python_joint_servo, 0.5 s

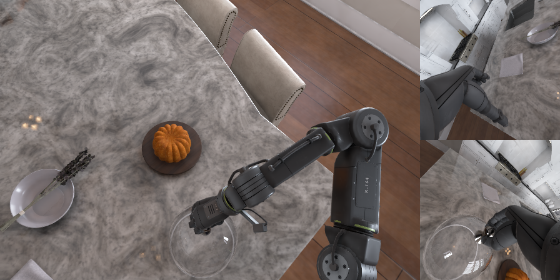R joints 41 112 -28 137 101 -52 19, 368 -318 234, 0 0 -100, 95 32 0, 14, tips 13 28 104, 18 55 105, 3 53 105, -10 49 102, -23 51 92. L joints 140 9 -115 86 106 -69 71, 525 -35 358, 0 0 -100, -100 0 0, 81, tips 13 10 103, 18 -89 104, 3 -90 105, -11 -90 102, -24 -88 86. Torso joints 777. Camera 407 -148 1009, -5 -47 -88, -100 0 6
right.servo_j([0.713, 1.963, -0.485, 2.393, 1.765, -0.912, 0.338])
right.gripper.move(0.014)
right.move_thumb(0.013, 0.028, 0.104)
right.move_index(0.018, 0.055, 0.105)
right.move_middle(0.003, 0.053, 0.105)
right.move_ring(-0.010, 0.049, 0.102)
right.move_little(-0.023, 0.051, 0.092)
left.servo_j([2.445, 0.155, -2.000, 1.502, 1.841, -1.206, 1.247])
left.gripper.move(0.081)
left.move_thumb(0.013, 0.010, 0.103)
left.move_index(0.018, -0.089, 0.104)
left.move_middle(0.003, -0.090, 0.105)
left.move_ring(-0.011, -0.090, 0.102)
left.move_little(-0.024, -0.088, 0.086)
torso.move(0.777)

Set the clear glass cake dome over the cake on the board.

right.servo_j([0.711, 1.942, -0.340, 2.338, 1.865, -1.034, 0.318])
right.gripper.move(0.000)
right.move_thumb(0.014, 0.044, 0.098)
right.move_index(0.017, 0.045, 0.102)
right.move_middle(0.003, 0.048, 0.103)
left.servo_j([2.447, 0.158, -2.000, 1.507, 1.841, -1.205, 1.249])
